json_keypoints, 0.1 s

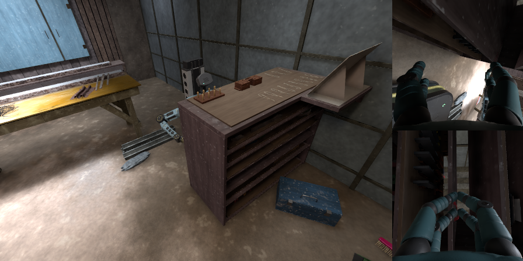R 416 -329 402, 87 48 -1, 1 0 100, 0, tips 19 -5 131, 19 5 133, -19 7 133, -19 -7 133. L 383 60 398, 33 -69 -64, 27 -58 77, 112, tips 19 66 131, 19 -66 131, -19 -66 131, -19 66 131. Base. Camera 1473 -959 1403, -71 41 -57, 55 83 -8
{"right": {"points": [310.7, -386.8, 402.8, 415.6, -328.7, 392.0, 415.8, -328.7, 412.0], "thumb": [18.6, -5.4, 131.3], "index": [18.6, 4.6, 132.6], "middle": [-18.6, 6.7, 132.7], "ring": [-18.6, -7.0, 132.9]}, "left": {"points": [344.0, 142.8, 475.4, 400.9, 21.2, 448.6, 365.2, 98.1, 347.7], "thumb": [18.6, 66.0, 131.1], "index": [18.6, -66.1, 131.1], "middle": [-18.6, -66.1, 131.1], "ring": [-18.6, 66.0, 131.1]}, "base": [0.0, 0.0, 0.000]}

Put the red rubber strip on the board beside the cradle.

{"right": {"points": [311.2, -363.8, 411.4, 409.5, -295.0, 401.2, 409.6, -295.0, 421.6], "thumb": [18.6, 10.0, 123.0], "index": [18.6, -20.8, 117.7], "middle": [-18.6, -19.5, 117.5], "ring": [-18.6, 19.3, 117.5]}, "left": {"points": [343.9, 142.9, 475.2, 400.9, 21.3, 448.5, 365.3, 98.2, 347.6], "ring": [-18.6, 66.1, 131.1]}}
